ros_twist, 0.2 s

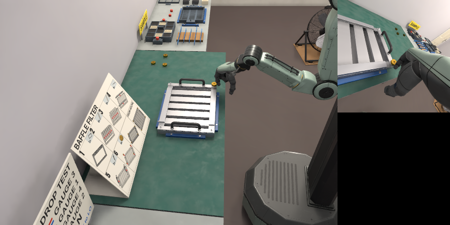R 465 -45 53, 0 0 -100, 78 -63 0, 45, tips 19 11 148, 19 98 150, 8 52 90, -13 48 79. Base. Camera 375 1149 976, 23 -70 -67, -96 -26 -6

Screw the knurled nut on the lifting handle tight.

twist: {linear: {x: 0.007, y: 0.048, z: 0.002}, angular: {x: 0.00, y: 0.00, z: 0.00}}
gripper: {position: 0.044}
thumb: {thumb_x: 0.000, thumb_y: 0.000, thumb_z: 0.000}
index: {index_x: 0.000, index_y: 0.000, index_z: 0.000}
middle: {middle_x: 0.000, middle_y: 0.000, middle_z: 0.000}
ring: {ring_x: 0.000, ring_y: 0.000, ring_z: 0.000}
cmd_vel: {linear: {x: 0.000, y: 0.000}, angular: {z: 0.00}}
